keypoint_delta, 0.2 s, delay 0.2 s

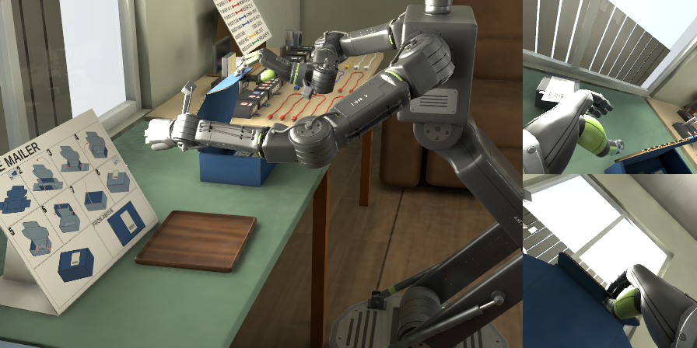R -60 469 1892, -89 42 20, -44 -89 -8, 0, tips 16 41 122, 21 54 125, 4 51 125, -13 48 121, -27 51 109. L -227 576 1735, 20 43 88, 98 0 -22, 60, tips 15 -9 125, 21 -84 126, 4 -84 125, -13 -85 122, -27 -84 111. Base. Camera 727, 0 37 93, 100 1 0

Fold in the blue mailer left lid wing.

R499513500500499501497491500t504533479i498479490m501489494r501495498l500500500 L499500500505500499497500502t500500500i500500500m500499500r500500500l499496498 B500500500
